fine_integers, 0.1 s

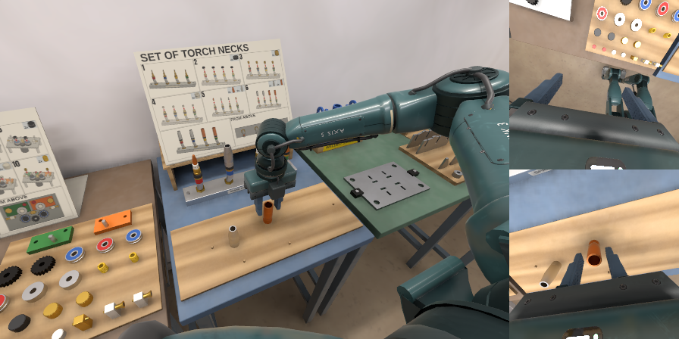R 432 -218 865, 0 0 -100, -2 -100 0, 41. L 314 364 1067, 0 0 -100, 0 -100 0, 110. Base. Head -24 41. Camera 106 -34 1314, 69 -31 -65, -41 -91 0
43192,-21752,86464,-31409,379,11,4107,31396,36372,106689,-31416,7,3,11000,0,0,0,-4186,7139

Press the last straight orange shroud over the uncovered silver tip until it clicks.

43190,-21753,84265,-31411,372,-19,4107,31398,36373,106687,-31415,8,10,11000,-12,-10,0,-4182,7140
